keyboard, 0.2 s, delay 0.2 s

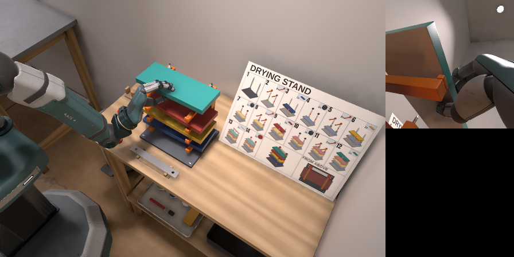R -65 619 620, 94 1 34, 1 -100 0, 12, tips 14 31 124, 25 58 125, 6 59 125. Base. Camera 874, 0 79 61, 100 -1 0

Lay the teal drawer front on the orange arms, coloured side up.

> f3 x12 index 0 -1 0
